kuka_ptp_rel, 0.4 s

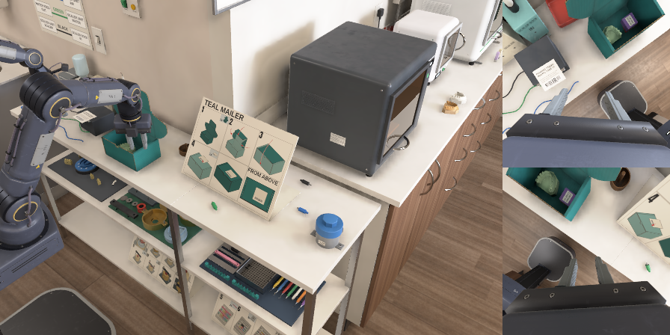R joints 2 22 7 97 -20 58 -27, 485 -211 1059, 11 10 -99, 65 -76 -1, 34. L joints -5 19 -8 103 -7 45 -41, 487 221 1047, 23 -20 -95, -65 -76 0, 70. Torso joints 567. Base. Camera -254 -1287 1937, 62 49 -62, 62 -79 -1

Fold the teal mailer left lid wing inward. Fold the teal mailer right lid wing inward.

R: PTP_REL {A1 4.01, A2 13.38, A3 7.57, A4 -22.87, A5 3.42, A6 9.95, A7 -28.04}
L: PTP_REL {A1 13.11, A2 14.20, A3 12.71, A4 -23.64, A5 12.42, A6 13.36, A7 -33.36}
L: GRIP(33.9)
